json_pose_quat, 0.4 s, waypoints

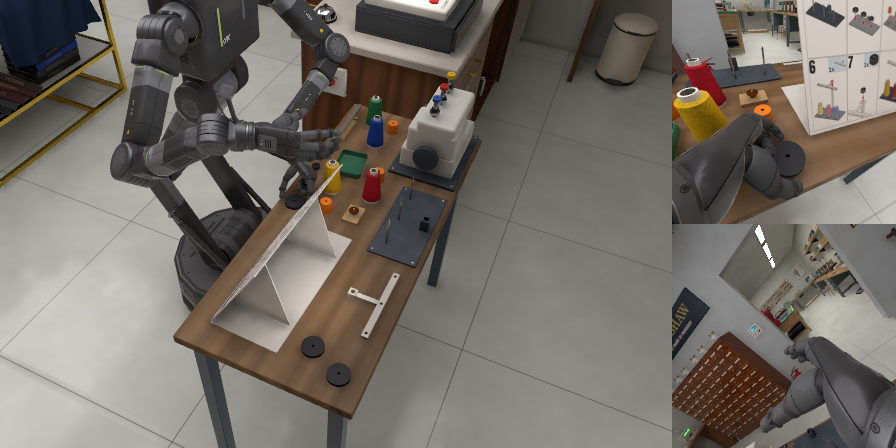R 502 -353 487, 46 88 -7, 89 -46 6, 96, tips 15 -12 123, 21 106 124, 4 106 125, -13 107 122, -28 104 102. L 322 -140 14, -3 -59 -81, -100 4 0, 47, tips 15 -4 124, 15 -89 125, 6 -44 74, -10 -40 66, -22 -39 60. Base. Camera 954 -1288 1240, -28 64 -71, 91 42 3
{"right": {"position": [0.502, -0.353, 0.487], "rotation": [0.334, -0.614, -0.399, -0.594], "gripper": 0.096, "thumb": [0.015, -0.012, 0.123], "index": [0.021, 0.106, 0.124], "middle": [0.004, 0.106, 0.125], "ring": [-0.013, 0.107, 0.122], "little": [-0.028, 0.104, 0.102]}, "left": {"position": [0.322, -0.140, 0.014], "rotation": [0.225, 0.656, -0.687, 0.216], "gripper": 0.047, "thumb": [0.015, -0.004, 0.124], "index": [0.015, -0.089, 0.125], "middle": [0.006, -0.044, 0.074], "ring": [-0.010, -0.040, 0.066], "little": [-0.022, -0.039, 0.060]}, "base": [0.000, 0.000, 0.000]}

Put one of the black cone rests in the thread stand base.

{"right": {"rotation": [0.333, -0.615, -0.399, -0.594]}, "left": {"rotation": [0.226, 0.656, -0.688, 0.212], "gripper": 0.035, "thumb": [0.015, -0.011, 0.125], "index": [0.015, -0.081, 0.125], "ring": [-0.010, -0.040, 0.065], "little": [-0.021, -0.040, 0.060]}}
